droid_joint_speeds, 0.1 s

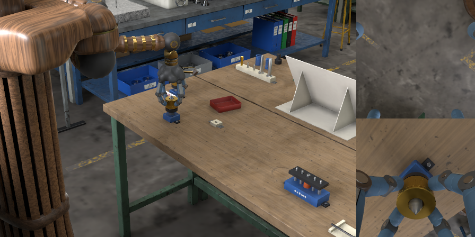R joints -60 77 94 93 -77 -86 163, 703 -82 102, 0 0 -100, -96 29 0, 57, tips 0 -39 178, 39 1 178, 1 39 179, -38 0 178. L joints -12 88 82 126 -85 -102 -46, 446 579 291, 15 -1 -99, -39 -92 -5, 195, tips 0 110 179, 110 0 179, 0 -110 179, -110 0 179. Torso joints 399. Base. Camera -986 -1338 1094, 72 52 -46, 58 -81 0

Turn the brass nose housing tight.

[0.00, 0.00, 0.00, 0.00, 0.00, 0.00, 0.00, 0.68, 0.000, 0.000, 0.000, 0.000, 0.000, 0.000, 0.000, 0.000, 0.000, 0.000, 0.000, 0.000, 0.00, 0.00, 0.00, 0.00, 0.00, 0.00, 0.00, 0.00, 0.000, 0.000, 0.000, 0.000, 0.000, 0.000, 0.000, 0.000, 0.000, 0.000, 0.000, 0.000, 0.000, 0.000, 0.000, 0.00]
